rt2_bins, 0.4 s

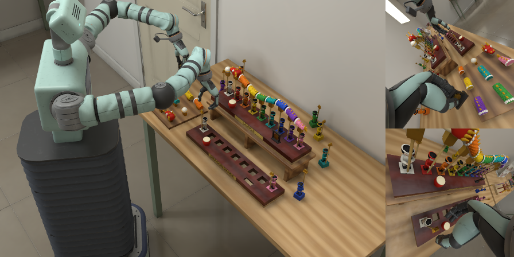R 535 15 180, -37 7 -93, 76 -55 -35, 40, tips 13 13 104, 20 65 105, 6 66 105. L 469 326 163, -5 8 -100, -65 75 9, 0, tips 13 -31 104, 20 -45 105, 5 -43 105. Base. Camera 324 -1462 1381, 8 74 -67, 99 -12 -2

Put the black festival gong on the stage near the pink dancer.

0 128 127 128 128 128 128 129 128 128 128 128 128 128 128 128 128 95 81 156 121 122 139 255 128 128 128 128 128 128 128 128 128 128 128 128
